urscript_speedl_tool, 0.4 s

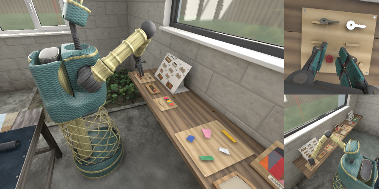R 2 685 1396, 23 97 7, 16 3 -99, 34. Base. Camera 733, 1 57 82, 100 -1 0

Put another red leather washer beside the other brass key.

speedl(in_tool([-0.007, 0.000, 0.032, 0.01, 0.01, 0.00]), a=5)
rq_move(178)
set_base([0.000, 0.000, 0.000])
